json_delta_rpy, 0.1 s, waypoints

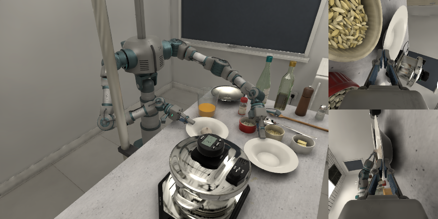R 509 -30 45, 93 29 -22, -21 -6 -98, 3. L 795 156 47, 64 -54 -55, 42 -35 84, 2. Base. Camera 1165 -633 687, -71 47 -53, 57 82 -4

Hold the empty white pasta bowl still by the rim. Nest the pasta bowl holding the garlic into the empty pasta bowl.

{"right": {"position": {"x": 5.9, "y": 1.2, "z": 23.6}, "rotation": {"roll": 1.3, "pitch": -4.2, "yaw": -0.1}, "grip": 0.00}, "left": {"position": {"x": 0.0, "y": 0.0, "z": -0.1}, "rotation": {"roll": 0.1, "pitch": -0.1, "yaw": 0.1}, "grip": 0.00}, "base": {"forward": 0.2, "left": -0.7, "turn_left": 0.0}}
